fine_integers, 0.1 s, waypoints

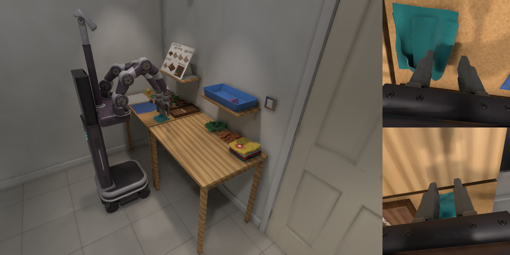R 423 -198 123, 1 10 -99, -100 1 -1, 27. L 457 2 58, -1 0 -100, 1 100 0, 42. Base. Camera -309 -1673 951, 48 72 -50, 83 -55 2
42330,-19834,12264,-21534,21751,1005,2691,45694,172,5771,-189,-31284,8,4232,0,0,0

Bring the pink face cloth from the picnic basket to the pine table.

42303,-19791,12265,-21565,21774,993,2691,45817,346,4672,-567,-31282,541,4232,3,34,0
